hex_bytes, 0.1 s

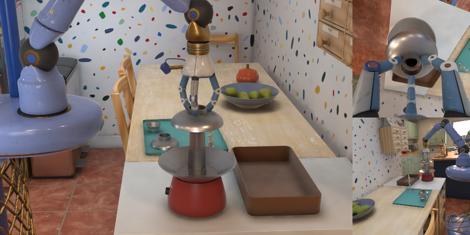R 54 421 1275, -1 100 -1, 22 1 97, 46, tips 0 -31 146, 28 16 146, -26 15 146. Base. Camera 717, 0 33 94, 100 1 0

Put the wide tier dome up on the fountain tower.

803800891800800800C74800800800800800800800800800800800800
